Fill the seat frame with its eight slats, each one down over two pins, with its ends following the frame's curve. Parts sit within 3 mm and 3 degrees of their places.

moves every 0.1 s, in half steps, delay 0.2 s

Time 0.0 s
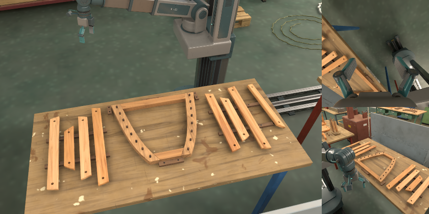C547 R400720588493600496530506595096e425671601

hold
B500500503
B501500512
B503500525
B504500537
B505500548
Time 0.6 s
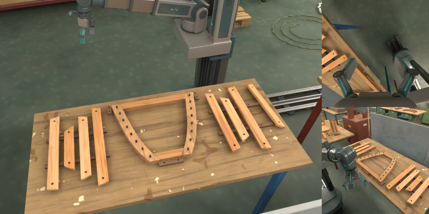C547 R402720582493600496527506596096e427672596

B506500558
B507499566
B507498571
B508498575
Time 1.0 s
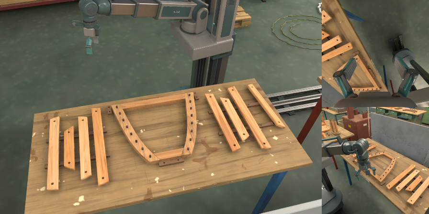C547 R417721556494600495510506599096e439672574

B508498577
B508498577
B507498575
B506497571
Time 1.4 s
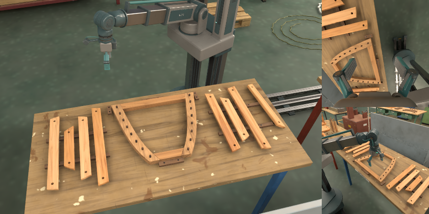C547 R442721525495600494487506599096e460672547

B506496565
B505497556
B504498546
B503498536
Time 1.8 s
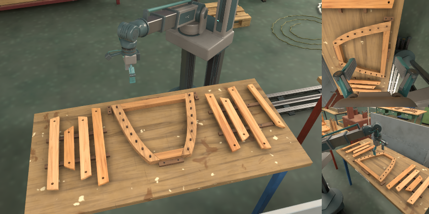C547 R470720504496600493468505595096e483672529

B502498524
B501499512
hold
hold
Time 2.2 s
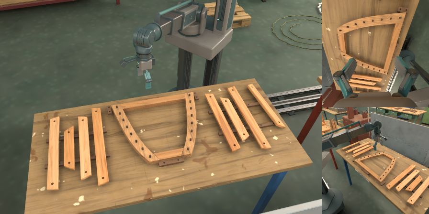C547 R482720497497600493461506592096e493672524

hold
hold
hold
R490504497500504500464
R480508495498508498500
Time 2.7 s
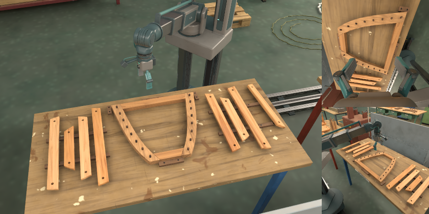C547 R482720497497600492461506592096e493672524

R469512492497516496500
R461514489493526493500
R451516487491536491500
R448516485489542488500
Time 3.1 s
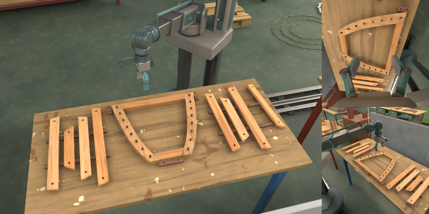C547 R478722496498600491468508594069e489673523

R442518484490546487500
R442518484490548487500
R439518486490548487500
R439516486490548487500
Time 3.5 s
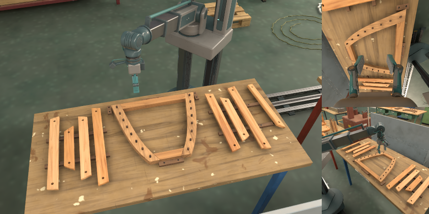C547 R469725494502599485493515599060e479676523

R439516488490548485500
R439516486490548485500
R439516488490548485500
R439516488490548485500
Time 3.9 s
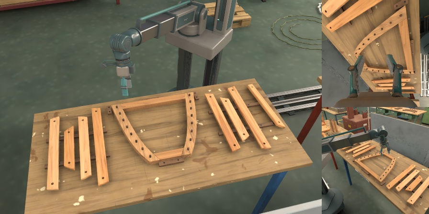C547 R459728491506598479522520596060e468678524

R439516488490548483500
R439516488490546483500
R439516488490546483500
R439516490492546483500
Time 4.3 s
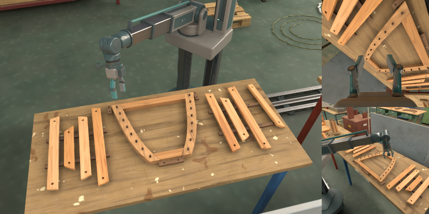C547 R449730489508595471549521585060e458682526

R439518488492546481500
R439518488492546481500
R441520486491546479500
R441520488491546481500
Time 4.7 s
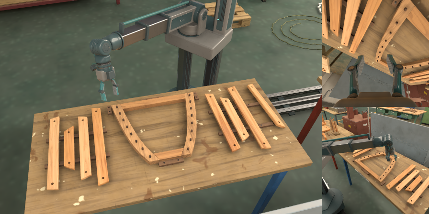C547 R439733487510593465571518568060e448685527

R441524486493546479500
R444526484493546479500
R446530483493546479500
R452532479493544479500
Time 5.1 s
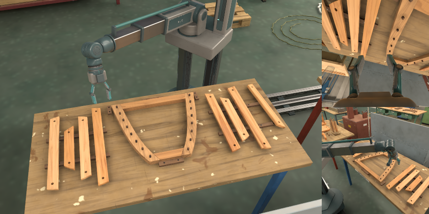C547 R428738484511590457590510543060e439690528

R461534479492538481500
R470536480494532485500
R482532481495520489500
R492528485
